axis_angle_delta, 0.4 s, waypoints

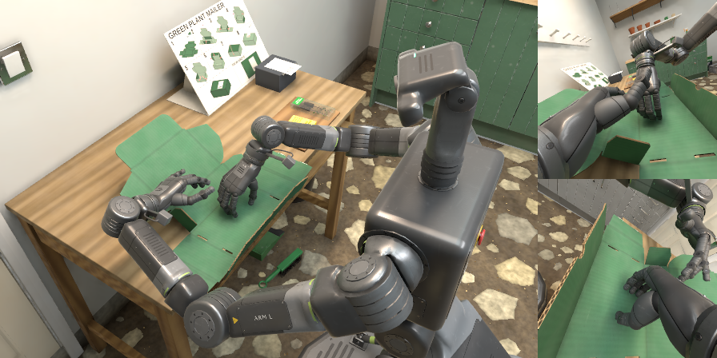R 472 -22 858, 1 1 -100, 27 96 1, 45, tips 15 16 124, 21 76 126, 4 76 126, -13 76 121, -28 78 109. L 540 79 923, -26 -52 -82, -22 85 -47, 18, tips 98 -72 63, 25 -107 122, 2 -101 130, -16 -95 124, -39 -120 89. Base. Camera -45 657 1767, 39 -61 -69, -85 -53 0

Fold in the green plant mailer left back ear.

right position: -0.2 -0.5 -1.4; rotation: -0.86 0.50 -0.06 1.8; gripper: 2.6; thumb: 0.0 0.5 0.0; index: 0.0 0.1 0.0; middle: 0.0 -0.6 -0.1; ring: 0.0 0.0 0.0; little: 0.0 0.0 0.0
left position: 0.0 0.0 0.0; rotation: 0.27 0.96 -0.03 0.1; gripper: 1.4; thumb: 1.1 1.9 -0.7; index: -0.2 1.9 0.5; middle: 0.1 2.6 -0.1; ring: 0.2 2.5 -0.1; little: 0.0 0.0 0.0
base: 0.0 0.0 0.0
